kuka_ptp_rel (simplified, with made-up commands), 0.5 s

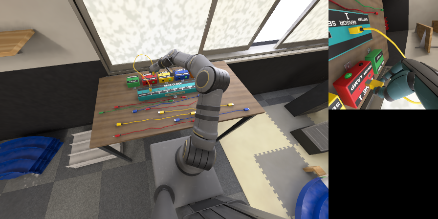R joints 27 43 36 77 30 40 -128, 641 82 115, 59 3 -80, -2 100 3, 3, tips 14 29 104, 13 52 105, 6 38 53. Torso joints 468. Base. Camera 8 144 626, 52 -11 -85, -21 -98 0

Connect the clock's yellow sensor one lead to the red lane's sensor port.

PTP_REL {A1 -4.14, A2 6.02, A3 2.90, A4 -1.50, A5 0.06, A6 -10.23, A7 -4.22}
GRIP(0.0)
